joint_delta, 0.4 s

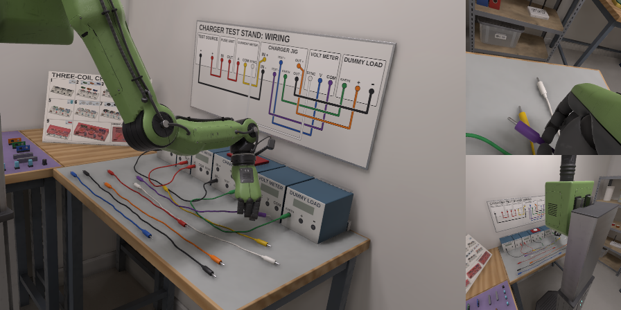R joints 9 23 77 -99 129, 412 -409 59, 21 9 -97, -66 -72 -21, 0, tips 17 40 106, 19 56 107, 7 45 65, -10 42 58. Torso joints 919. Base. Camera -405 -938 536, 76 57 -31, 62 -78 11

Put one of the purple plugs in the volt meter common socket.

R460510540640292501t500503499i500497499m500500500r500500500 B500500500
